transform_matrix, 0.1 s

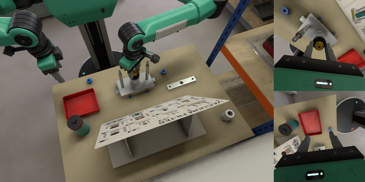R 453 -172 216, 1 -1 -100, -100 0 -1, 60. L 494 108 125, 1 0 -100, 54 -84 1, 36. Base. Camera 888 -3 745, -44 13 -89, 34 94 -3
right matrix: 0.000 -1.000 0.008 0.453 -1.000 0.000 -0.006 -0.172 0.006 -0.008 -1.000 0.216; gripper: 0.060
left matrix: 0.839 0.544 0.006 0.494 0.544 -0.839 -0.003 0.108 0.004 0.006 -1.000 0.125; gripper: 0.036
base: 0.000 0.000 0.000

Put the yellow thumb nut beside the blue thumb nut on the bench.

right matrix: 0.000 -1.000 0.008 0.453 -1.000 0.000 -0.006 -0.172 0.006 -0.008 -1.000 0.215
left matrix: 0.998 0.055 0.008 0.494 0.055 -0.998 -0.001 0.107 0.008 0.002 -1.000 0.125
